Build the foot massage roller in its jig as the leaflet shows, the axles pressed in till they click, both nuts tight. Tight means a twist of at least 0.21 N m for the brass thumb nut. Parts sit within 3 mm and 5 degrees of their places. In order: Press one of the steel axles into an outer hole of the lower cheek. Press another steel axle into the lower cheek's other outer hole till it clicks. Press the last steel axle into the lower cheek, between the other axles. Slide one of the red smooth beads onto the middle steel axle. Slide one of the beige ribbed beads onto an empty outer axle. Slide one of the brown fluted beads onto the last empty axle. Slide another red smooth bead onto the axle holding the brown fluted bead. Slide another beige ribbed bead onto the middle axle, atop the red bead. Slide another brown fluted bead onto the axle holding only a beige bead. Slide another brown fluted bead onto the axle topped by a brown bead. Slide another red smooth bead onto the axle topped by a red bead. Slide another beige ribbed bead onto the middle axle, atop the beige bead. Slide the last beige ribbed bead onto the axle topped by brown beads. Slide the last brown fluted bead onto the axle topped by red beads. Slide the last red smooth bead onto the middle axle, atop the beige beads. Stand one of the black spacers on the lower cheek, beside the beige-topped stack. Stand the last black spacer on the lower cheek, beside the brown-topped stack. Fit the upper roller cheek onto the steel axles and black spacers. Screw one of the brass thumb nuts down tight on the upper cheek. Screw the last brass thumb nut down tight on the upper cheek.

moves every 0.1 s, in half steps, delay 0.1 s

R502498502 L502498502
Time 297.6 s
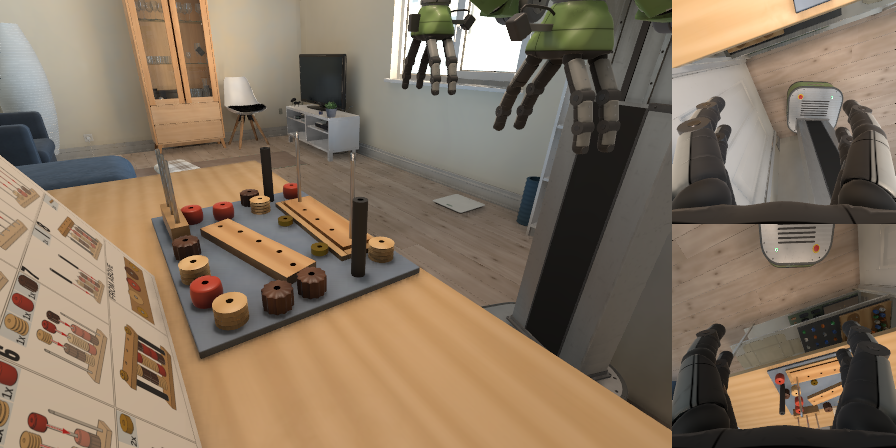C526 R548517458500600500525500403126t518426647i518574647m482574647r482426647e610473501 L572526373500600500475500597126t518574647i518426647m482426647r482574647e638482408

Rt500506500i500494500m500494500r500506500
R502500500t500512500i500489500m500489500r500511500 L502500500
R502500500t500511500i500489500m500489500r500511500 L502500500
Rt500509499i500490499m500490499r500510499
Rt500506500i500489500m500489500r500511500
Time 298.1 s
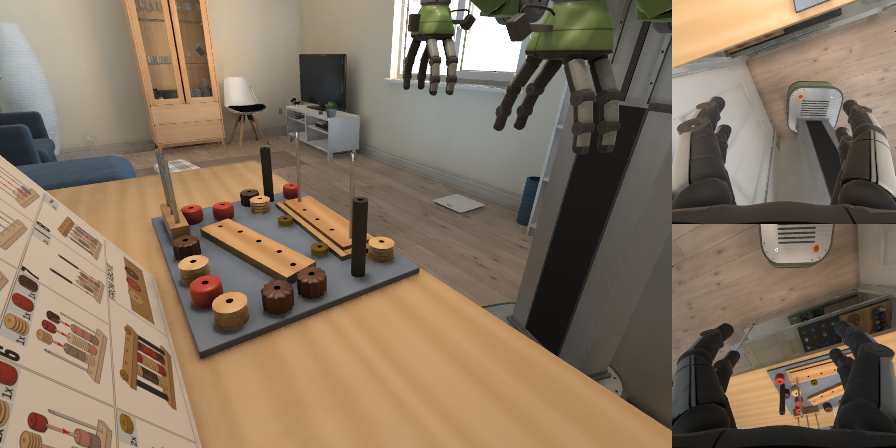C526 R548517458500600500525500403110t518437647i518563647m482563647r482437647e610473501 L572526373500600500475500597126t518574647i518426647m482426647r482574647e638482408

Rt500505500i500489500m500489500r500511500
Rt500505500i500488500m500488500r500512500
Rt500507500i500489500m500489500r500511500
Rt500508500i500489500m500489500r500511500
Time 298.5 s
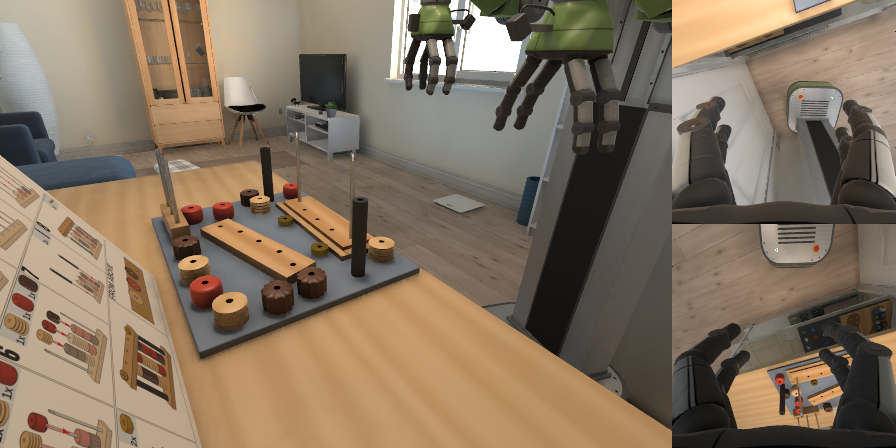C526 R548517458500600500525500403089t518445647i518550647m482550647r482450647e610473501 L572526373500600500475500597126t518574647i518426647m482426647r482574647e638482408

Rt500508500i500488500m500488500r500512500
Rt500509500i500488500m500488500r500512500
Rt500509500i500488500m500488500r500512500
Rt500509500i500488500m500488500r500512500
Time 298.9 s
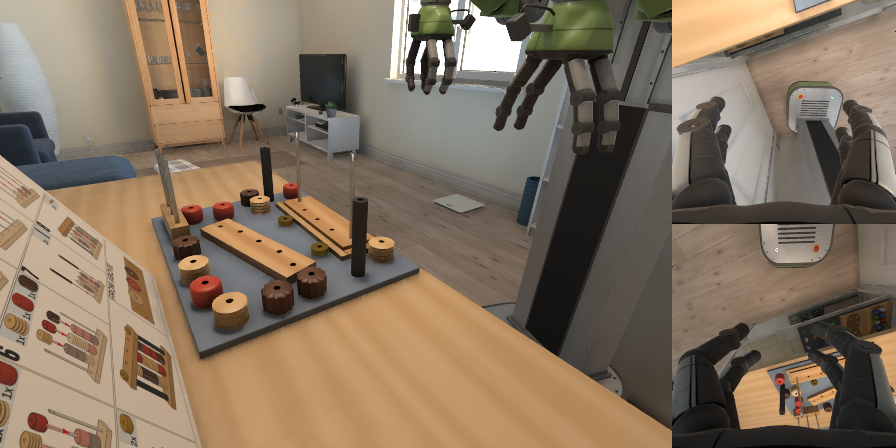C526 R548517458500600500525500403064t518455647i518536647m482536647r482464647e610473501 L572526373500600500475500597126t518574647i518426647m482426647r482574647e638482408

Rt500511500i500487500m500487500r500513500
Rt500512500i500494500m500494500r500506500
Rt500512500i500495500m500495500r500505500
Rt500509500i500499500m500499500r500501500
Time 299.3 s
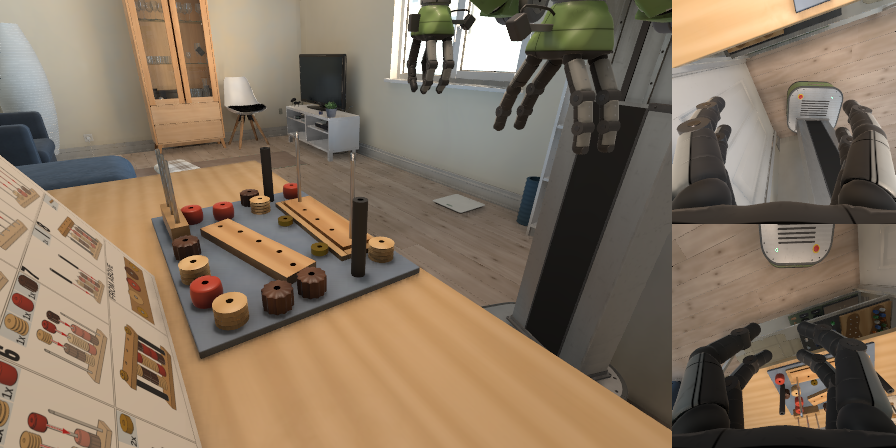C526 R548517458500600500525500403037t518469647i518522647m482522647r482478647e610473501 L572526373500600500475500597126t518574647i518426647m482426647r482574647e638482408

Rt500505498i500488497m500488497r500512497
Rt500502500i500499500m500499500r500501500 L500498502
Rt500503499i500497499m500497499r500503499 L488494518504506504500
Rt500510498i500490496m500490496r500510496 L502498502500500500500
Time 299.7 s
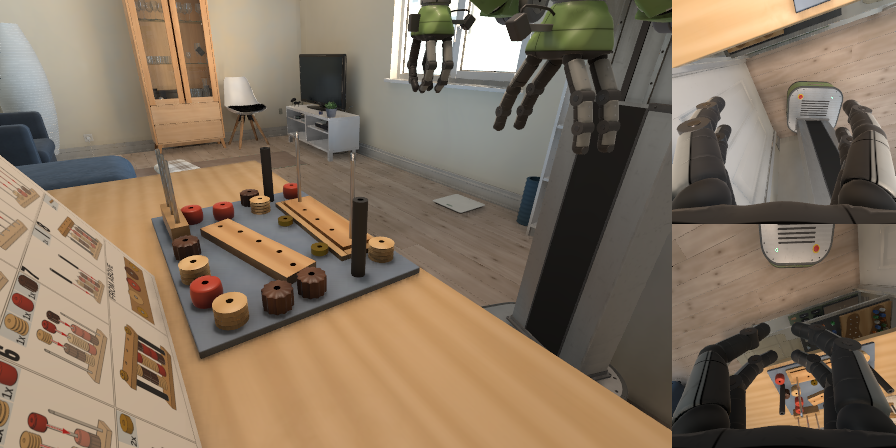C526 R548517458500600500525500403022t518478646i518515646m482515646r482485646e610473501 L572526373500600500475500597126t518574647i518426647m482426647r482574647e638482408

Rt500516494i500480491m500480491r500520491
Rt500515495i500481492m500481492r500519492
Ri500490495m500489495r500511495 L502500500
Rt500506498i500494498m500491496r500509496
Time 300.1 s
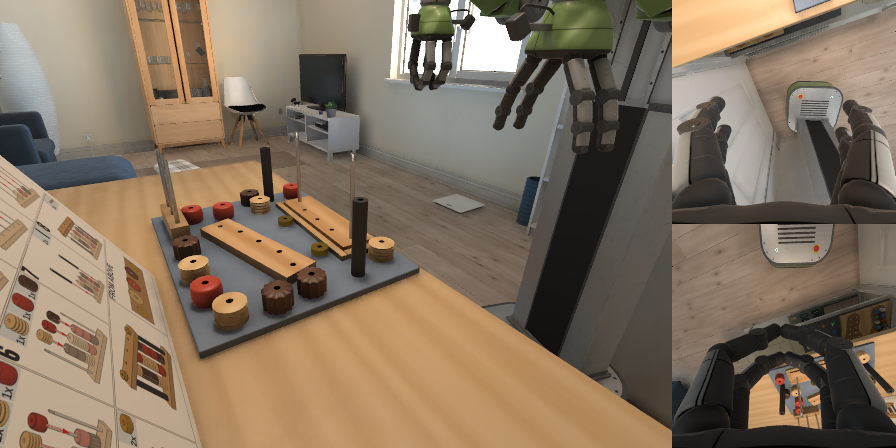C526 R548517458500600500525500403000t518491642i518503640m482506642r482494642e610473501 L572525373500600500475500597126t518574647i518426647m482426647r482574647e638482408

hold
Rt500489504i500517506m500515505r500485505
Rt500488504i500517506
Rt500490503
hold
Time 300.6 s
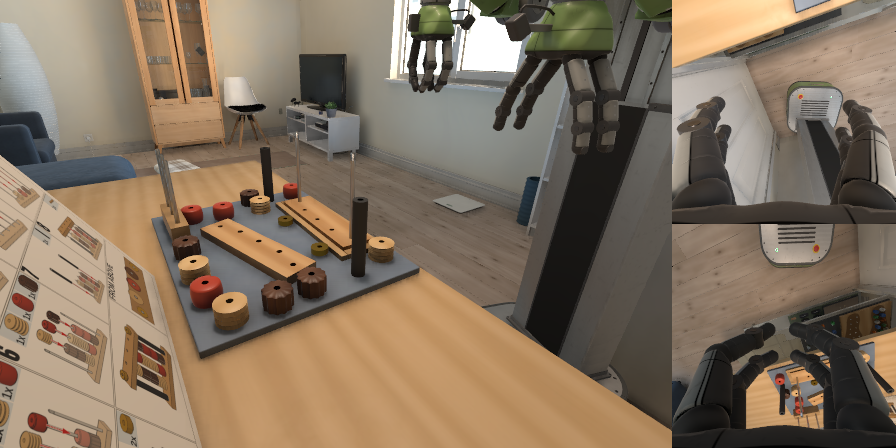C526 R548517458500600500525500403021t518481646i518518646m482519646r482481646e610473501 L572526373500600500475500597126t518574647i518426647m482426647r482574647e638482408

Ri500502500
hold
Rt500501500m500499500r500501500
hold
hold
Le498506500
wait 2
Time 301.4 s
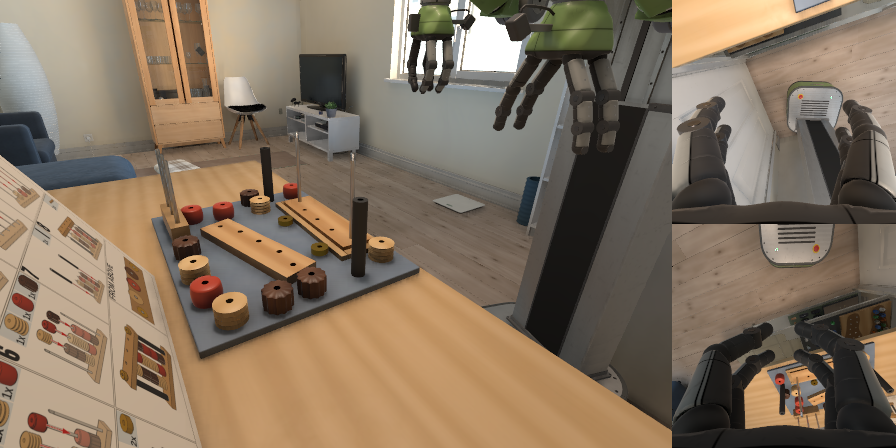C526 R548517458500600500525500403023t518481646i518520647m482519647r482481647e610473501 L572526373500600500475500597126t518574647i518426647m482426647r482574647e638482408

hold
hold
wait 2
R484492496500484500500e484502490 L480536488e500502500
R466486490500466500500 L460570477
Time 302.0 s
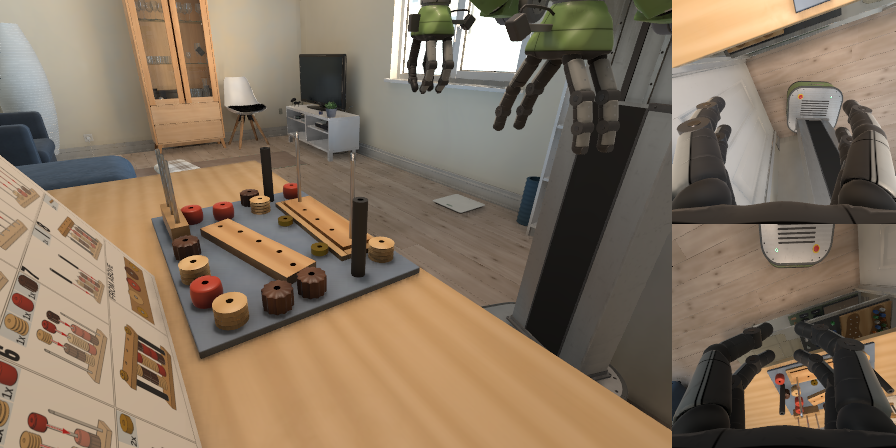C526 R548517458500600500527500404023t518481646i518520647m482519647r482481647e610473501 L571527373500600500475500597126t518574647i518426647m482426647r482574647e637483407

R454482485500458500500 L454574489500504500500
R448480483500454500500 L456566515500510502500
R450480485500454500500 L467550550498520502500
R458482489500458502500 L483534576498528502500
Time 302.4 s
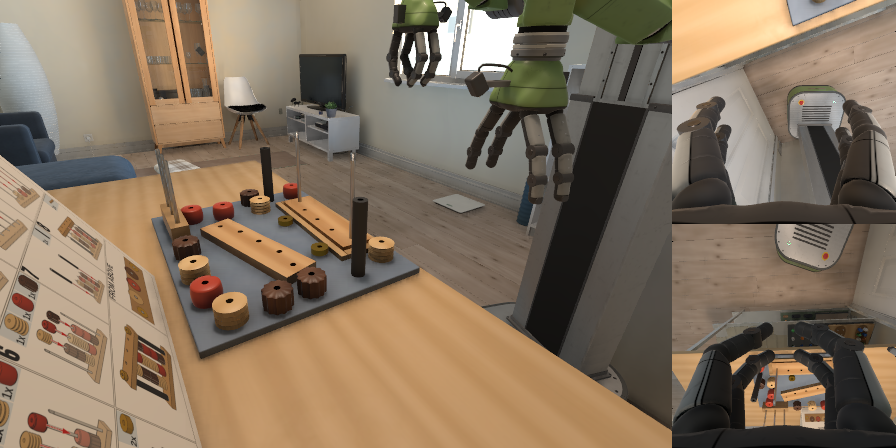C526 R537513454501600500557500418023t518481646i518520647m482519647r482481647e601470495 L561542373501600501480500598126t518574647i518426647m482426647r482574647e631486405

R472484494498468502500 L505524588500528502500
R482488496498478502500 L529518584500524502500
R492494498500488502500 L561516561500516502500
L588518535
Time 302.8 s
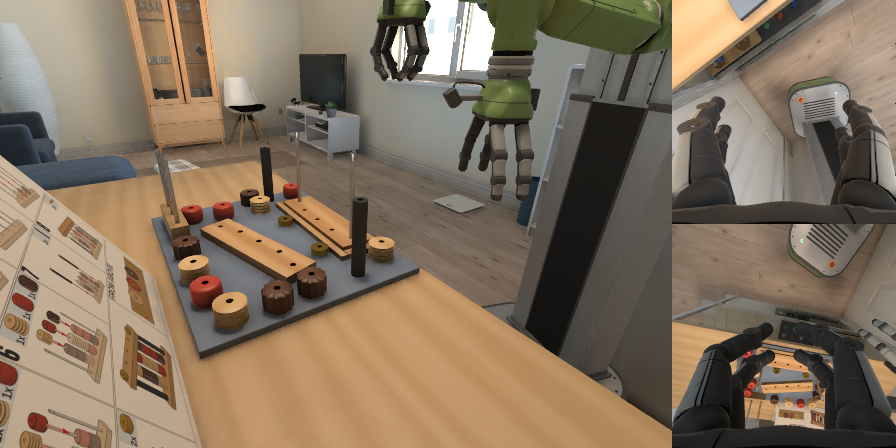C526 R531511452500600500573500432023t518481646i518520647m482519647r482481647e595466492 L564548391500600499500501600126t518574647i518426647m482426647r482574647e637488408

L600520523
L602520521
L600518521
L600518521
